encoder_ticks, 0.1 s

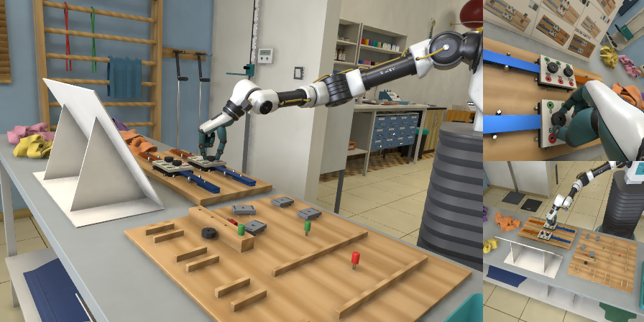R joints 8 65 63 45 -51 34, 385 -758 61, 0 0 -100, 64 -77 0, 11, tips 15 28 125, 15 63 126, 7 44 69, -10 42 62, -22 41 56. Torso joints 332. Base. Camera 1264 -149 315, -84 -48 -24, -51 86 7
2140,2785,2768,2561,1465,2433,11,15,28,125,15,63,126,7,44,69,-10,42,62,-22,41,56,332,0,0,2048

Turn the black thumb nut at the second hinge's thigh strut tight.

2143,2784,2766,2559,1463,2432,17,16,24,124,15,68,126,7,44,68,-10,42,62,-21,41,55,332,0,0,2048
